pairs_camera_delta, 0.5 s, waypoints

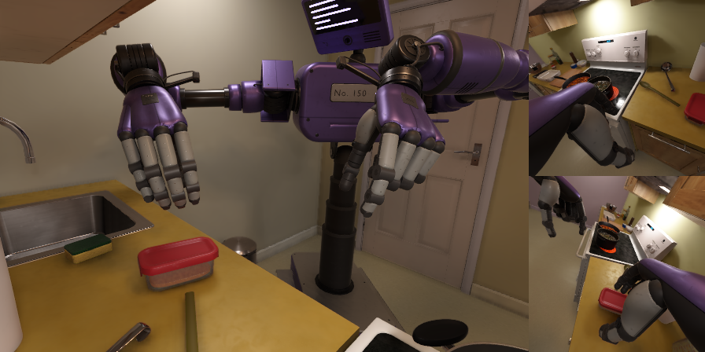R -186 24 657, 17 94 29, 36 22 -91, 114, tips 26 12 218, 37 151 219, 7 152 219, -22 153 213, -48 157 191. L 192 32 582, -36 90 25, -2 -27 96, 76, tips 26 -12 218, 26 -152 220, 11 -76 130, -17 -70 116, -37 -68 104. Camera 1206, 1 -97 -24

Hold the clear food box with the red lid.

R: position x=-7 y=+88 z=-83 rotation rx=-0.5 ry=-6.7 rz=-6.8 grip=+1 thumb thumb_x=+0 thumb_y=+0 thumb_z=+0 index index_x=+0 index_y=+0 index_z=+0 middle middle_x=+0 middle_y=+0 middle_z=+0 ring ring_x=+0 ring_y=+0 ring_z=+0 little little_x=+0 little_y=-1 little_z=+0 | L: position x=-104 y=+73 z=-107 rotation rx=-1.9 ry=-3.2 rz=+12.0 thumb thumb_x=+0 thumb_y=+0 thumb_z=+0 index index_x=+0 index_y=+0 index_z=+0 middle middle_x=+0 middle_y=+0 middle_z=+0 ring ring_x=+0 ring_y=+0 ring_z=+0 little little_x=+0 little_y=+0 little_z=+0
